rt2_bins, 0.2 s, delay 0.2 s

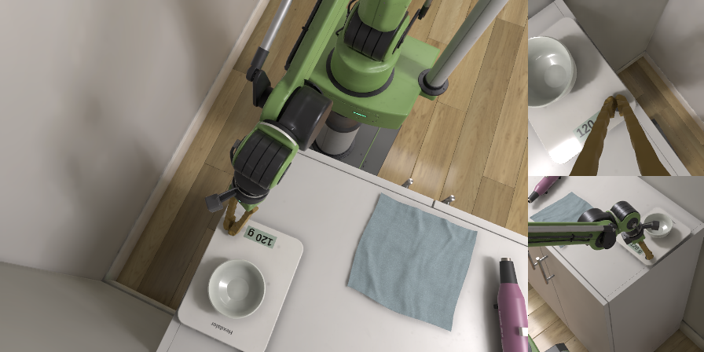R 672 -58 39, 33 -11 -94, -33 -94 0, 0. Camera 794 87 887, -28 -16 -95, -49 87 0

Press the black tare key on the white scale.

0 127 128 128 128 128 128 254
